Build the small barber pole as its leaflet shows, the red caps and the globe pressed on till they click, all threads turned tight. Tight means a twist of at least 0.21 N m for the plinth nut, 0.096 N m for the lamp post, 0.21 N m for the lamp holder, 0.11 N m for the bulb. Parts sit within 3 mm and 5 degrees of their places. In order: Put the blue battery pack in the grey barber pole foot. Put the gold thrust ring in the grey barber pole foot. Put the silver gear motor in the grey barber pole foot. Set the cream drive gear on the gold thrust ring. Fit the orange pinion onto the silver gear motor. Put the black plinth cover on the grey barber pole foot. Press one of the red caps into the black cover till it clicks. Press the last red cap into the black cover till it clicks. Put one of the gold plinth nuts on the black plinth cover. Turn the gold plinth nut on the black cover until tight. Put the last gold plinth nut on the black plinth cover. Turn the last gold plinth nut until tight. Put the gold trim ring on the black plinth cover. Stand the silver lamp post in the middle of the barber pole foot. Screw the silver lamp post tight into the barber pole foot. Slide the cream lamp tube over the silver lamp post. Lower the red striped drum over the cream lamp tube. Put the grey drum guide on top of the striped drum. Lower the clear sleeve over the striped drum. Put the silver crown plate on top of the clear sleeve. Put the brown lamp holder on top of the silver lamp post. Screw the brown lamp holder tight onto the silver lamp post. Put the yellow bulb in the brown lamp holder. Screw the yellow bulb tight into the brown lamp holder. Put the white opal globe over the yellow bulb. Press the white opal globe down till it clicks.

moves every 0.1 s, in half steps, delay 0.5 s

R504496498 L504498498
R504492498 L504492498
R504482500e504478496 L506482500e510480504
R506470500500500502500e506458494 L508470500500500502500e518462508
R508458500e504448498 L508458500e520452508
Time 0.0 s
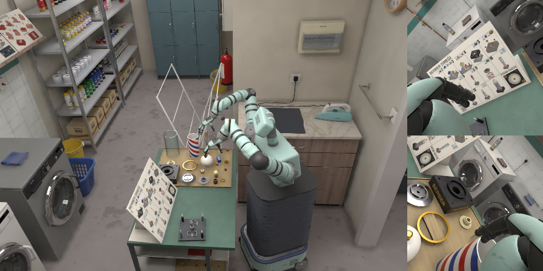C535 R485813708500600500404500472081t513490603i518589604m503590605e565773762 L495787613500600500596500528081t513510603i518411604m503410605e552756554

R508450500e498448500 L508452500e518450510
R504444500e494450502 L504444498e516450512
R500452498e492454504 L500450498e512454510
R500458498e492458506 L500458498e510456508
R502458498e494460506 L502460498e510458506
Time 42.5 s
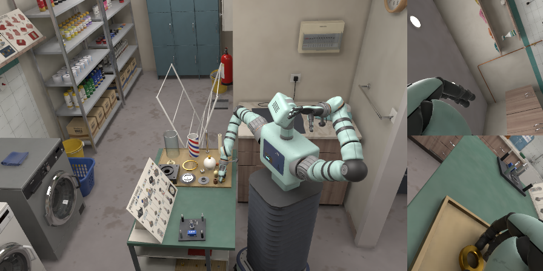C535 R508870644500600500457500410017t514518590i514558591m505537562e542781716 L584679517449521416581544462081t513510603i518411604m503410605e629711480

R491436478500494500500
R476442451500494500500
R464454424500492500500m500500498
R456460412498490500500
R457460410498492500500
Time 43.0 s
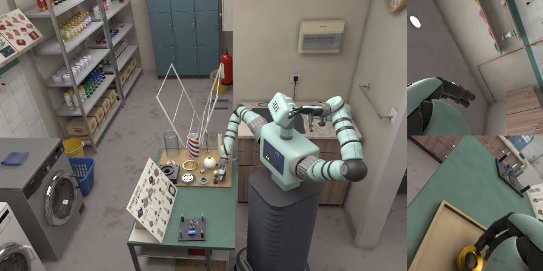C535 R508866643500600500458500409016t514519591i514557592m505537557e542779716 L584679518449521416581544462081t513510603i518411604m503410605e629711480

R457460410500492500500m500501498
R457462410500492500500
R459464410498492500500
R459466410498492500500
R457470408500492500500
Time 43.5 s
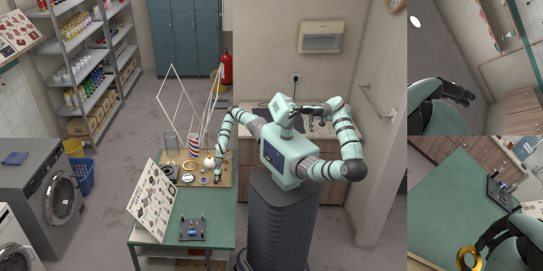C535 R499853626500600500464500407015t515519591i514557592m505537554e531778712 L584679517449521416581544462081t513510603i518411604m503410605e629711480

R457474408500492500500
R457478408498492502500
R457482408498492502500e453526409
R457486408500492502500e459522406
R457490408500492502500
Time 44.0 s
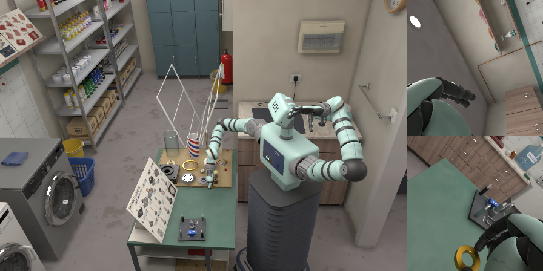C535 R487844601501600500472501404015t515520591i514557592m505538553e513792696 L583679517449521416581544462081t513510603i518411604m503410605e629711480

R457492408498492502500
R459496408498492502500
R457496408498492502500
R456500412498492502500
R464518428498494502500
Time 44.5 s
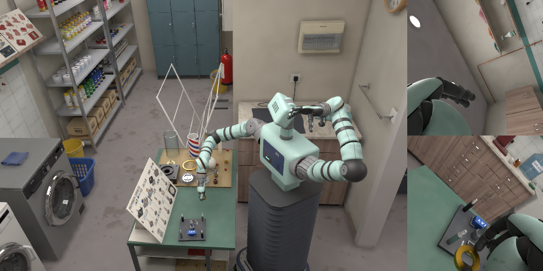C535 R475840576501600501480501402015t515520591i514557592m505538553e498799671 L583679517449521416581544462081t513510603i518411604m503410605e629711480

R475538449498494502500
R487540473
R496530494
R498516504498500502500
hold
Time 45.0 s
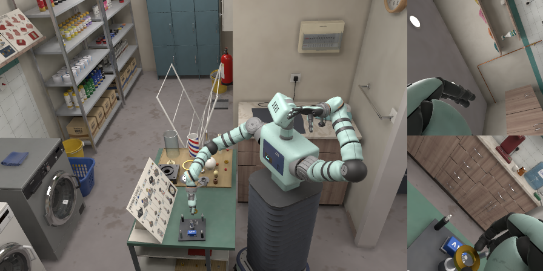C535 R463840550501600501488501401015t515520591i514557592m505538553e491798643 L583679517449521416581544462081t513510603i518411604m503410605e629711480

hold
hold
hold
hold
R504496504
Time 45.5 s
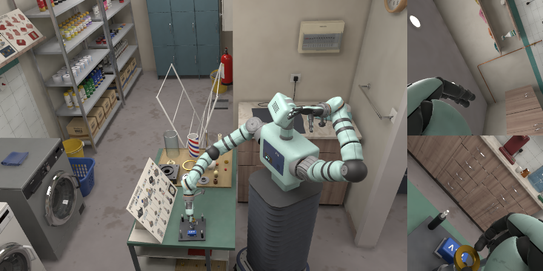C535 R460848544500600500491500400015t515520591i514557592m505538553e493801633 L583679517449521416581544462081t513510603i518411604m503410605e629711480

hold
R502498504t499508497
hold
hold
hold
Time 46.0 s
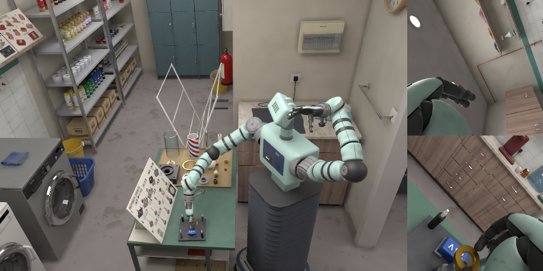C535 R460848545500600500491500400015t515520591i514557592m505538553e493801633 L583679517449521416581544462081t513510603i518411604m503410605e629711480

R500498502t500504498i501494498
R496500500t500503498i501495498
R492502500m500500501
R494502500
R498504500
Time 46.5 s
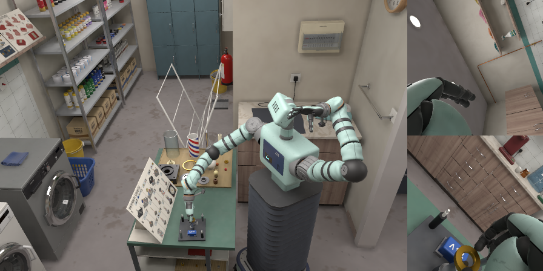C535 R460848545500600500491500400015t514520591i514558592m505538553e493801633 L583679517449521416581544462081t513510603i518411604m503410605e629711480

R500506500
R502508502
R502508504
R502508504
R502508502
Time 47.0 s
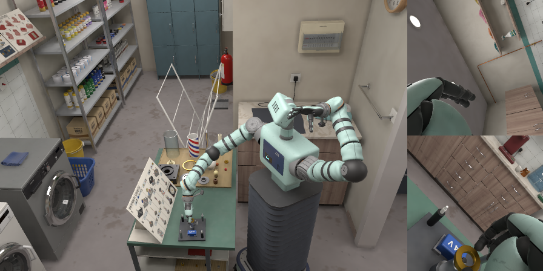C535 R459850544500600500491500400015t514520591i514558592m505538553e493801632 L583679517449521416581544462081t513510603i518411604m503410605e629711480

R502508502
R500508502
R500506500
R502502500500500498500
R502500502500500496500
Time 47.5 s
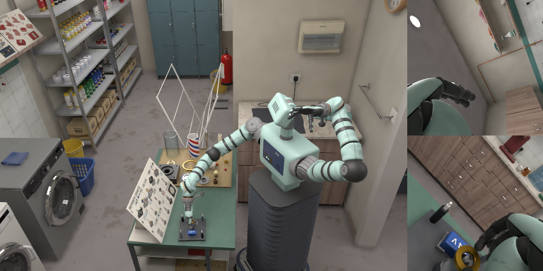C535 R459853545500600500491500400015t514520591i514558592m505538553e494802631 L583679517449521416581544462081t513510603i518411604m503410605e629711480

R502498500500500496500
R500498500500500496500
hold
R502498502498500496500t500504498
R502500502
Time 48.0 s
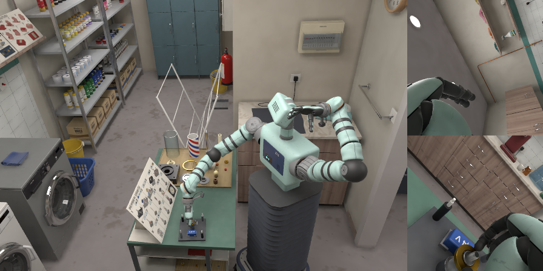C535 R459855545501600500491500400015t514520591i514558592m505538553e495803630 L583679517449521416581544462081t513510603i518411604m503410605e629711480

R502500500500500496500t500503498
R502500500500500496500
hold
R502498502500500496500t500504498
R502500502500500496500t500505498i501493498
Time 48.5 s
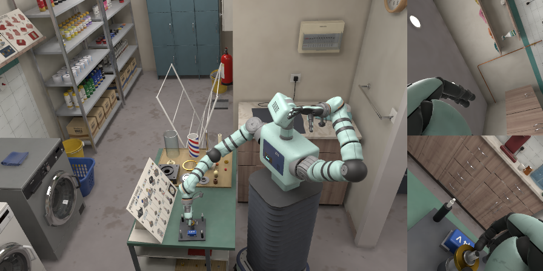C535 R459855545505600499491500400015t514520591i514558592m505538553e495803629 L583679517449521416581544462081t513510603i518411604m503410605e629711480

R500500500500500496500t500503499i501495499
R500498500498500496500i501495498
R502498502
R502498502500500498500
R502500502500500496500
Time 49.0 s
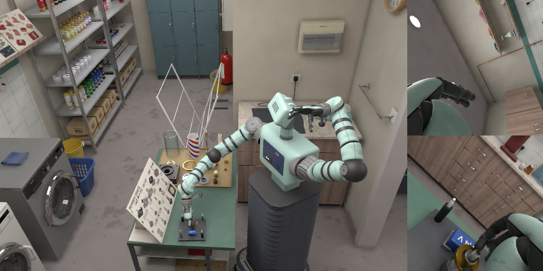C535 R459856545509600500491500400015t514520591i514558592m505538553e495803628 L583679517449521416581544462081t513510603i518411604m503410605e629711480

R502500500500500496500
R502498500500500496500
R502498502498500496500
R502498502498500496500t500503498
R502498502
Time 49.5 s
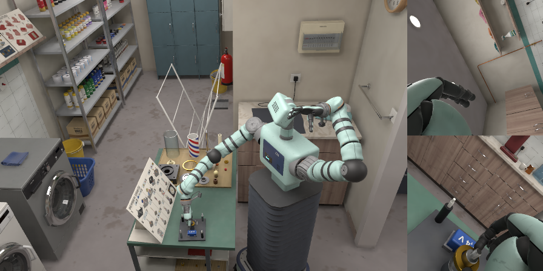C535 R459857545512599499491500400016t514519591i514557592m505538553e495803627 L583679517449521416581544462081t513510603i518411604m503410605e629711480

R500498500500500496500
R500500500
R502500502500500496500
Rt500504498i501495498
R502498500498502496500t500503498
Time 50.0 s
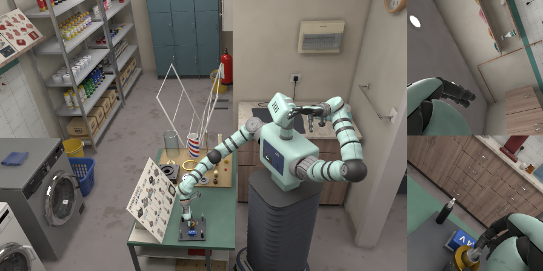C535 R459857545516599499491500400016t514519591i514557592m505538553e496803625 L583679517449521416581544462081t513510603i518411604m503410605e629711480

R502500502
R502500502500500496500
hold
R502498500500500498500
R502500500498500496500
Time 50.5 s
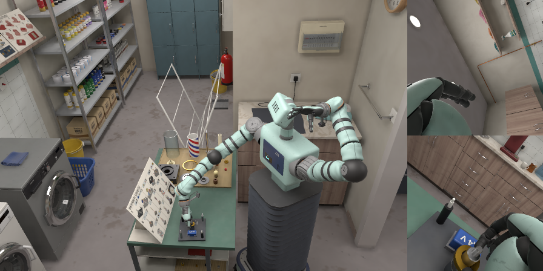C535 R459858545519598499491500400015t514520591i514557592m505538553e496802624 L583679517449521416581544462081t513510603i518411604m503410605e629711480

R502500502498500496500t500504498
R502498502500500496500t501505498i501494498
R502500500t501504498m500500499
R502502500500500498500t500503499i500495499
R502504500i500495498m500499500
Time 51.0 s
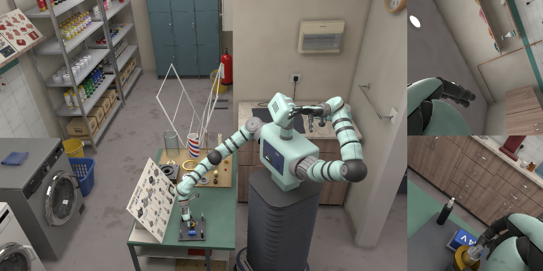C535 R459858545523597498491500400015t514520591i514558592m505538553e496802622 L583679517449521416581544462081t513510603i518411604m503410605e629711480

R502506502t500504498i501494497m500500501
R502508502t501505498i501493497m500501500
R502508502t501504498i501494498m500501500
Rt501503498i501496498
hold
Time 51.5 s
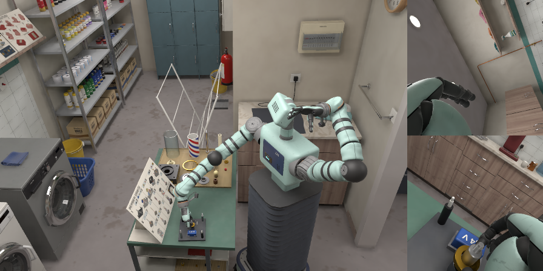C535 R459859545526597498491500400015t514520591i514557592m505538553e496801620 L583679517449521416581544462081t513510603i518411604m503410605e629711480

R502498500t500504498i501495498
R502498500t500503499
hold
Rt500501499i500498499
Rt500500499i500501500
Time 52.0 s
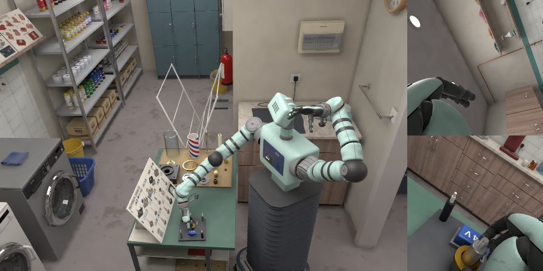C535 R459862545526597498491500400016t514520591i514558592m505538553e497802619 L583679517449521416581544462081t513510603i518411604m503410605e629711480

Rt500499500
Rt500498500i500502500
Rt500497500i500503500
Rt499495500i499506500m500499502
Rt499495500i499506500m500499505
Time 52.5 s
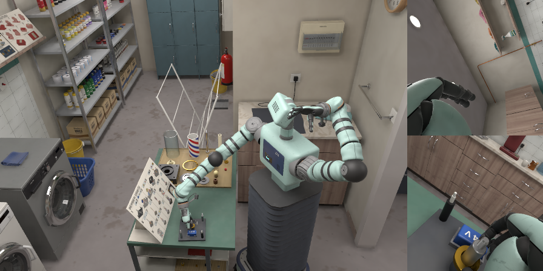C535 R459862545526597498491500400016t514519591i514557591m505538553e497802618 L583679517449521416581544462081t513510603i518411604m503410605e629711480

Ri499505500m500498506
Rm500499506
Rm500500505
hold
hold
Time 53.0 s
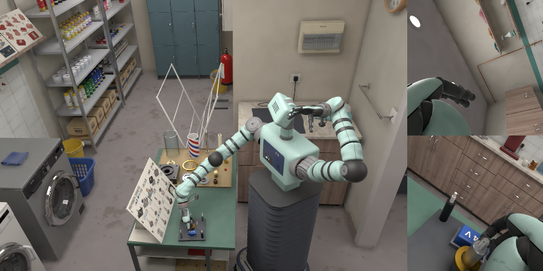C535 R459862544526597498491500400022t514515591i514562591m505538554e497802618 L583679517449521416581544462081t513510603i518411604m503410605e629711480

hold
hold
R502492502
R502486502
R502476502
R500466504
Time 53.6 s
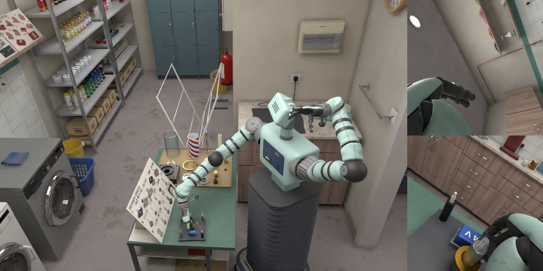C535 R459862544526597498491500400026t513513591i513566591m505537562e497802618 L583679517449521416581544462081t513510603i518411604m503410605e629711480

R500468504
R502476502
R502484502
hold
hold
hold
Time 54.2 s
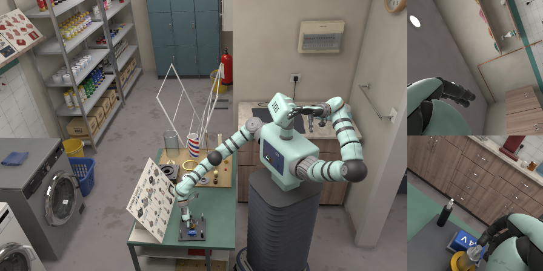C535 R459857545526597498491501400026t513513591i513566591m505537562e496801621 L583679517449521416581544462081t513510603i518411604m503410605e629711480

Rt500500501i500501502m500500501
Rt501496507i501507509m499501512
Rt501488512i503515513m499514531
Rt502480511i503520510m499534540
Rt500481506i505513505m501545531
Rt500488502i505505501m501538514
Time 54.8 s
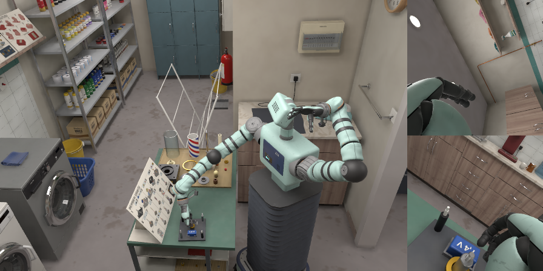C535 R459854544526597498491500400026t513513591i513566591m505537562e495801622 L583679517449521416581544462081t513510603i518411604m503410605e629711480

Rt498495500i504503499m501525502
Rt499498500m501513500
hold
Rt500501500i500500501m500499500
R502488502t500506501i500489502m500492500
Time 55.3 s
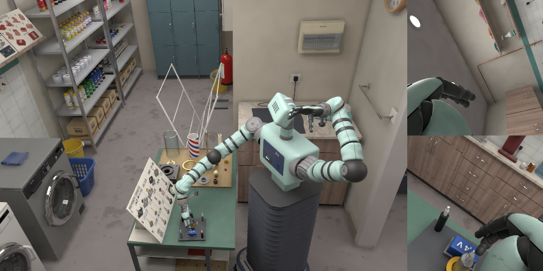C535 R459854545526597498491500400074t514493604i517587605m505571605e495801622 L583679517449521416581544462081t513510603i518411604m503410605e629711480

R500476504500504502500t500512501i500483502m500489500
R491468524500510502500t500515501i500486501m500488500
R479464553500516504500t499513500i500490500m500488500
R468470576500518504500t499511500i500491500m500488500
R461480592502518504500t500501500i500501500m500498500
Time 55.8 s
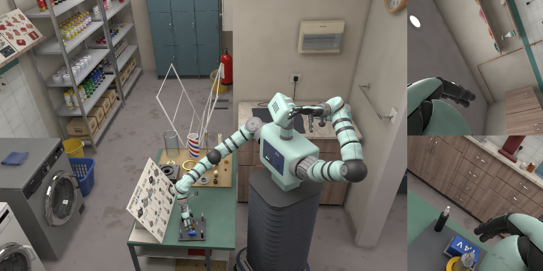C535 R459854544526597498491500400081t513491604i520589604m506588605e495801622 L583679517449521416581544462081t513510603i518411604m503410605e629711480

R459486600502520504500t500506500i500498500m500498500
R457488600502520504500t500502500i500497500m500497500
R457488600502520504500t500504500i500497500m500495500
R461488598502520504500t500504500i500496500m500495500
R467486602502520504500i500498499m500498499
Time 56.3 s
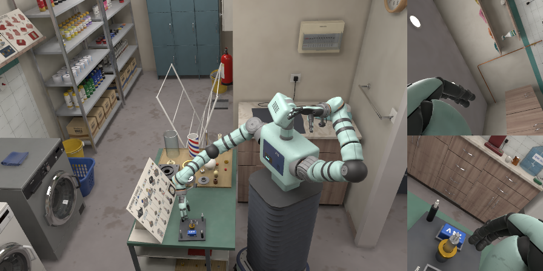C535 R453847557522597496478500402048t512508605i520569606m505570605e493800636 L583679517449521416581544462081t513510603i518411604m503410605e629711480

R475488605502520504500t501510499i500495499m500496499
R484490607504522504500t500501500i500498500m500499500
R494492608504522506500t500506499i500496500m500496500
R509494607504522506500t500496500i500501500m500501500e538476588
R523496605504522504500t500497500m500501500
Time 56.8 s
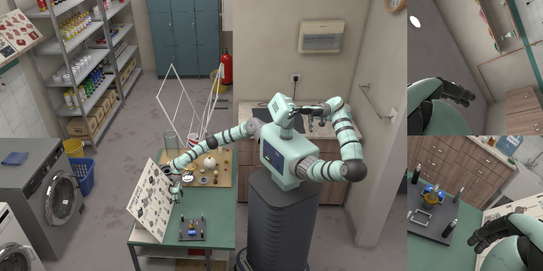C535 R441844584516598493460500408041t513512605i520567606m505566605e493799658 L583679517449521416581544462081t513510603i518411604m503410605e629711480

R535496602504522502500
R545498598504522502500
R555500593504522504500
R564500587504522504500
R568502586506520502500
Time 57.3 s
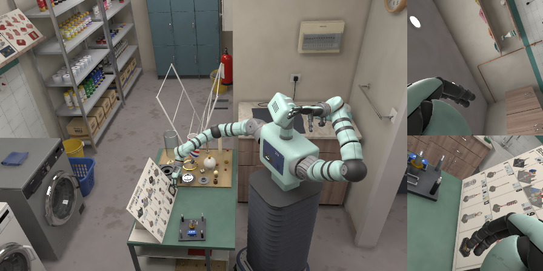C535 R439842614509599493441500419034t513517604i520563605m505563605e501795681 L583679517449521416581544462081t513510603i518411604m503410605e629711480

R568502584506520502500
R568502584504520502500
R570504584504520502500e556412531 Le500500500
R562516571504518500500e555454523
R551532559504518500500
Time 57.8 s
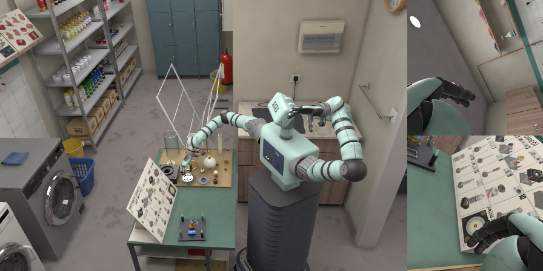C535 R453843640504600495425500433038t513514604i520565605m505565605e519782704 L583679517449521416581544462081t513510603i518411604m503410605e629711480

R534538542504516502500
R515534521
R502522504502504500500
R498508498
hold
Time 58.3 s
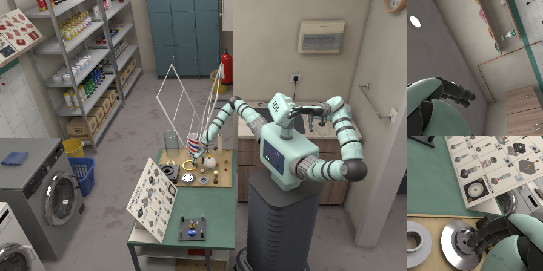C535 R471846661501600498415500448038t513514604i520565605m505565605e535762715 L584679517449521416581544462081t513510603i518411604m503410605e629711480

hold
hold
hold
hold
hold
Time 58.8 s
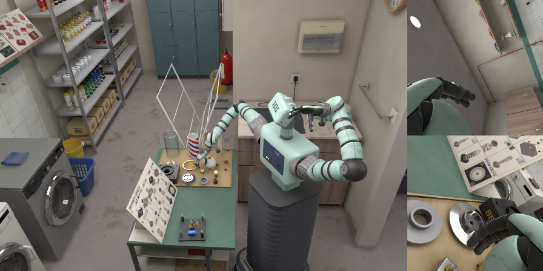C535 R474853666500600500412500453038t513514604i520565605m505565605e542771717 L583679518449521416581544462081t513510603i518411604m503410605e629711480

hold
R500496498500504500500
R500496498500510500500
R502496498502520500500
R500496498500528500500
R500496498500532500500
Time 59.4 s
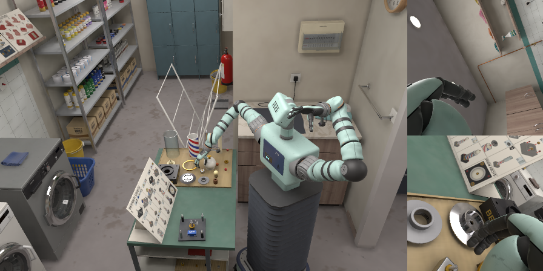C535 R474853666500600500412500453038t513514604i520565605m505565605e542771717 L584679518449521416581544462081t513510603i518411604m503410605e629711480

R500494498502536500500
R500496498502538502500
R500496498500538502500
R500496498500536500500
R500496498500536500500
